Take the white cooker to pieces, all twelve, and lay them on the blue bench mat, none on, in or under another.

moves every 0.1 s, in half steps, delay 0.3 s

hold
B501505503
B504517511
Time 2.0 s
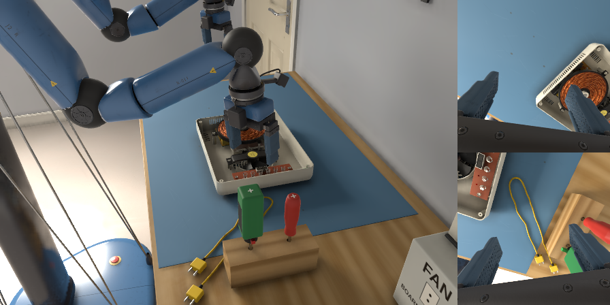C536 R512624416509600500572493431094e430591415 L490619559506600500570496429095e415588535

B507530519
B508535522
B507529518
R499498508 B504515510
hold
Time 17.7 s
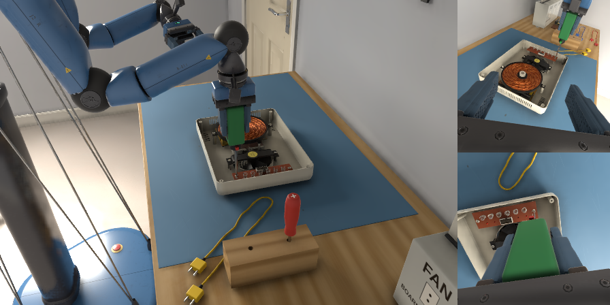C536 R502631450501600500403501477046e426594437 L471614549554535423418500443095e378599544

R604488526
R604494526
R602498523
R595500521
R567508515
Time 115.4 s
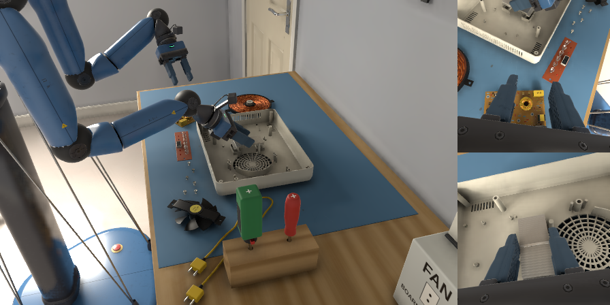C536 R513665495574565517523500403042e404628438 L460639545536572441414500448045e376628541

R500478500
R500492500
hold
hold
R508500475500504500500
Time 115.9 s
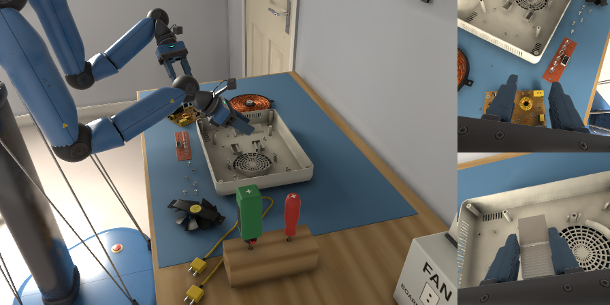C536 R513655494574565517523500403042e404628438 L459639545536572441414500448045e376628541

R518500449500510500500
R527498426500514500500
R534498412499518498500
R536498405499520498500
R536498403500520500500
R536498403500518500500
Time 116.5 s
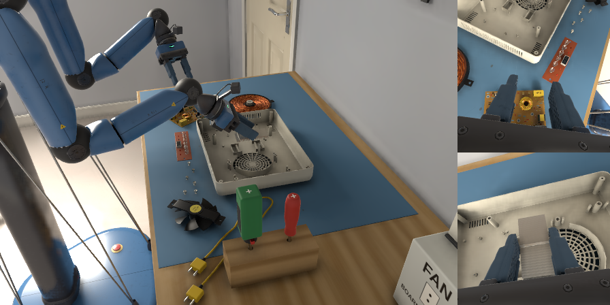C536 R517655485575565513516500401042e404628437 L459639545536572441414500448045e376628541

R536498403499518498500
R535498404499520498500
R534498402500520500500
R536498403500520500500
R536498403499520498500
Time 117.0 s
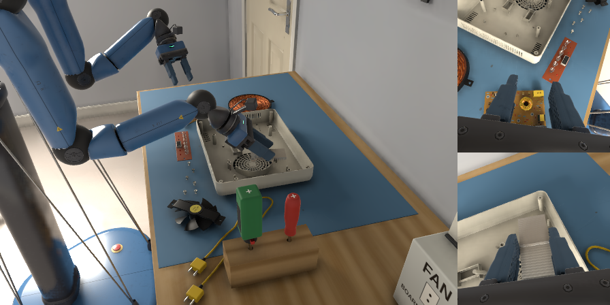C536 R527655458577564499499500400042e406628435 L459639545536572441414501448045e376628541

R535504404499518498500
R533512408500518500500
R527532426500516500500
R519552448500510500500
R508560472500506500500
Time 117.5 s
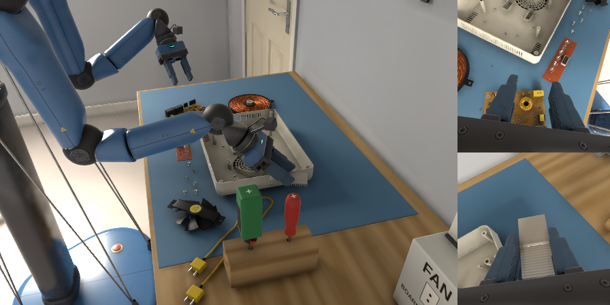C536 R536655434576564487483500402042e414627433 L459639545536572441414501448045e376628541

R499560493
R498548501
R500532503500500500514
R500514503
hold
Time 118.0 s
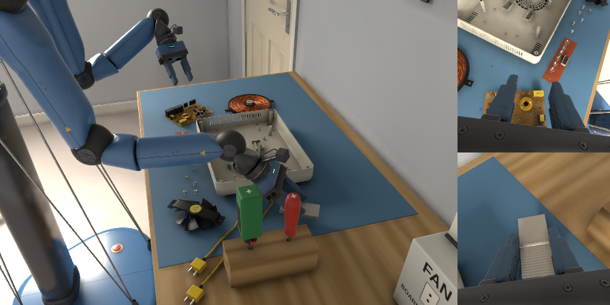C536 R542669419574564479472500404042e419626431 L460639545536572441414500448045e376628541

hold
hold
hold
hold
hold
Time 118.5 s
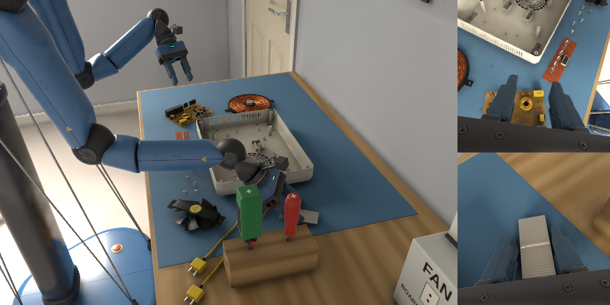C536 R542673419574564479472500404055e419625432 L459639545536572441414500448045e376628541

R499474498
R500444500
R500420500
R500406500
R500400500
R500406500
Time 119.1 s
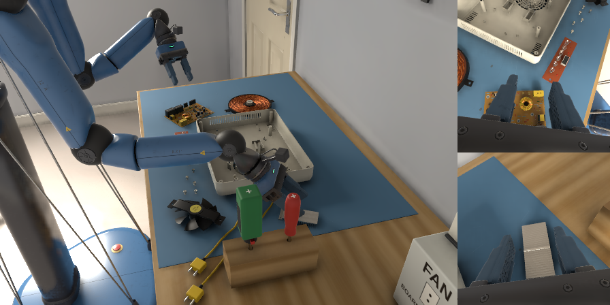C536 R542665419574564479472500404056e419626432 L460639545536572441414500448045e376628541

R501424502
R501446502
R500472500
hold
hold
